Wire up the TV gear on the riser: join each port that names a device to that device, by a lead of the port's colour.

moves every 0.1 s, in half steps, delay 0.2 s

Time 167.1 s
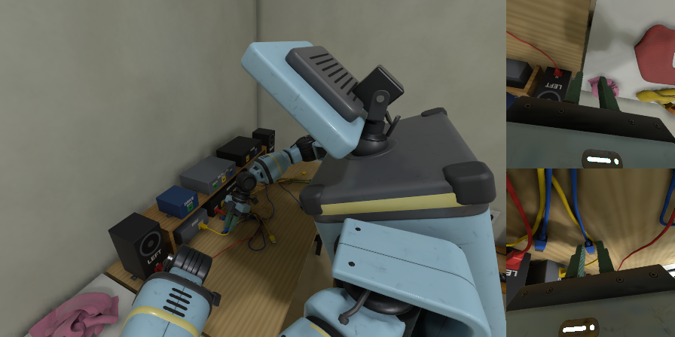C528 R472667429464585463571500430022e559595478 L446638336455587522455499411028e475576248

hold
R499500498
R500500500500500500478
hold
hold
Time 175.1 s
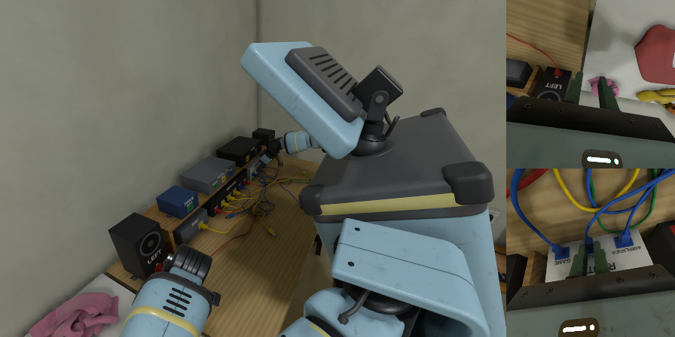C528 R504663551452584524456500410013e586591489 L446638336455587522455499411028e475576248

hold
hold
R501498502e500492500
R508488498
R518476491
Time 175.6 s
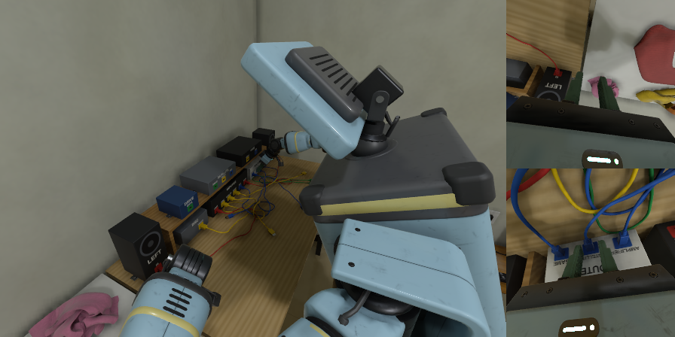C528 R505663550451584523456499410029e586591489 L446638336455587522455499411028e475576248

R535460476500494500500
R548450458500486500500
R558456437500466500500
R560468418500446500500
R559482408497434499500
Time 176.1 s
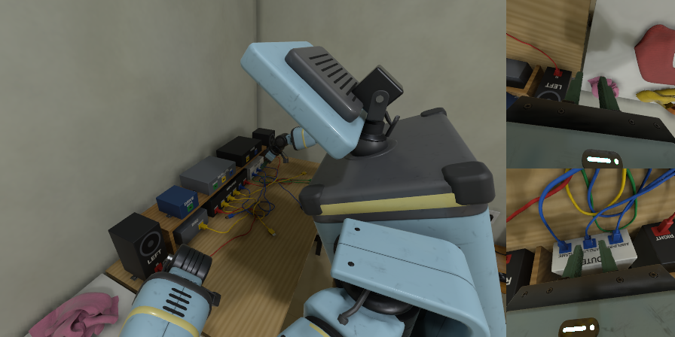C528 R512654545450584521461500408029e599584492 L446638336455587522455499411028e475576248

R553492406497426499500
R549498410500422500500
R546500414500422500500
R543500418499422498500
R544500419499422498500
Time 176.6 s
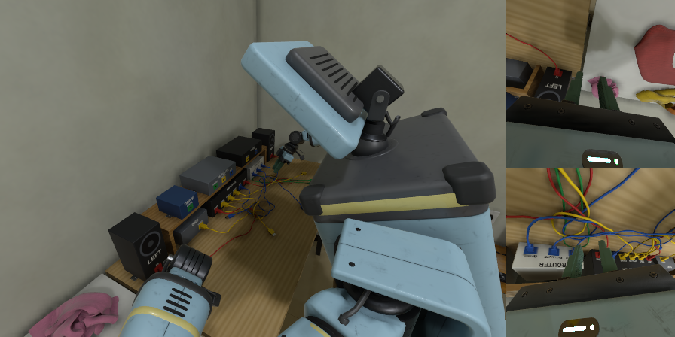C528 R527650522448585490520501402029e619579490 L446638336455587522455499411028e475576248

R543498422500422500500
R543500422500422500500
R545500421500424500500
R546498418500424500500e501490502
R550500417500424500500e500492500
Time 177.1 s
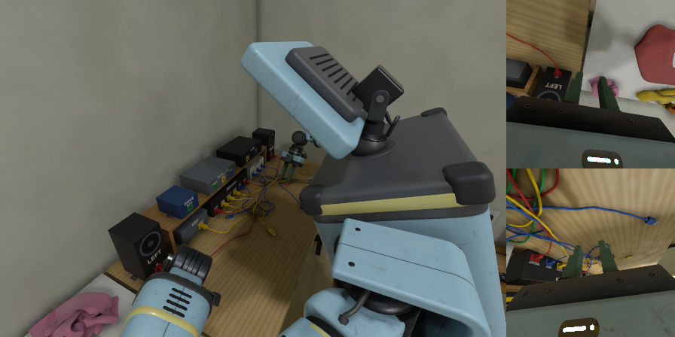C528 R539650500468585459580501439029e622578489 L446638336455587522455499411028e475576248

R551500414502426499500
R552510413501432497500
R547518420500442500500
R535534440500456500500
R520542463500472500500
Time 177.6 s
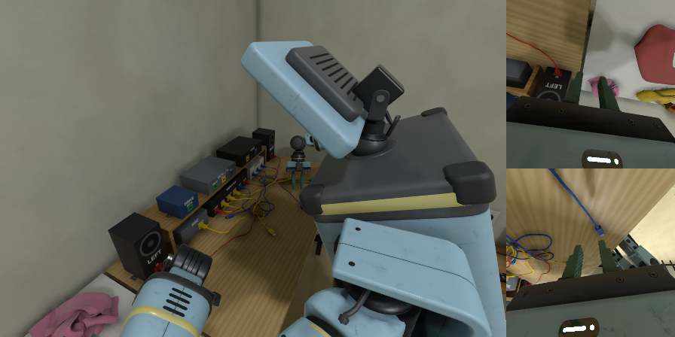C528 R553650477501586449600502504029e623577489 L446638336455587522455499411028e475576248

R509536482500486500500
R502524495
R500512500
hold
hold
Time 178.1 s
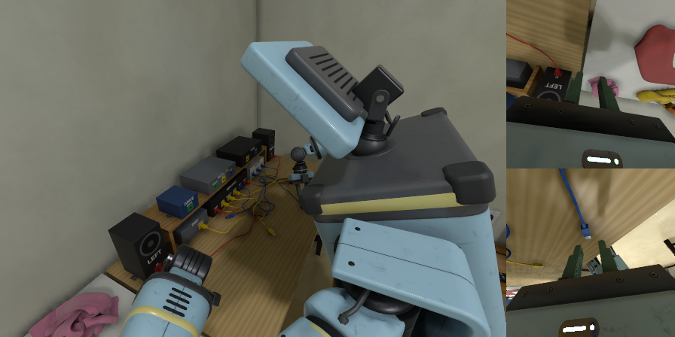C528 R558659468513586451596502528029e622580489 L446638336455587522455499411028e475576248

R499510498
R497520499
R497528499501502497500
R497530499
R497526499
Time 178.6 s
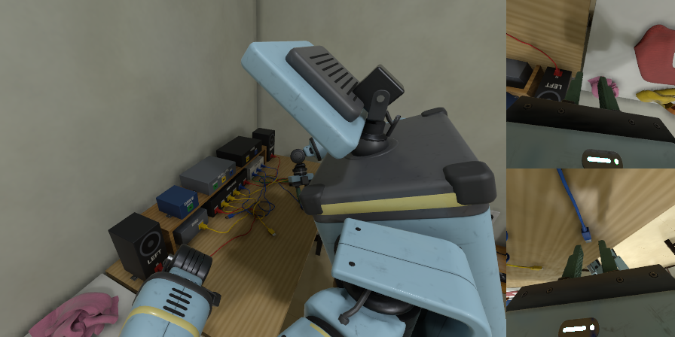C528 R558661468512586451596502528029e621581489 L446638336455587522455499411028e475576248

R498520501
R500514500
hold
R500502500
R500500500500500500471
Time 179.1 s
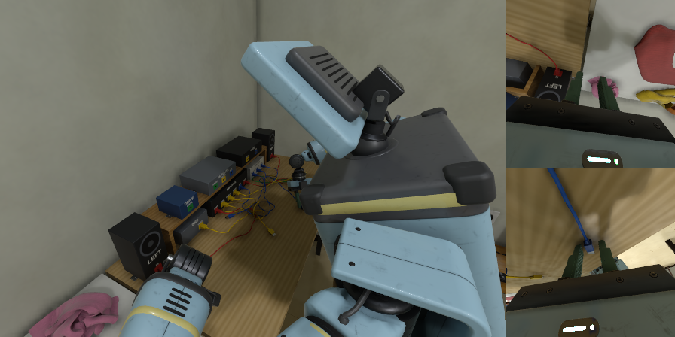C528 R557668468513586451596501527029e618583490 L446638336455587522455499411028e475576248

R500500500
hold
hold
hold
hold
